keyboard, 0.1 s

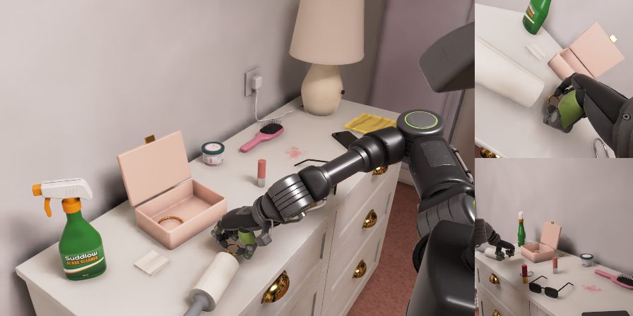R -4 630 703, -4 100 2, -82 -5 58, 15, tips 19 29 98, 21 70 98, 6 50 62, -12 47 57, -25 44 53. Camera 652, 0 50 87, 100 -1 0

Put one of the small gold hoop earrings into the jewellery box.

> a6 r6 w8 i1 e2 j3 x15
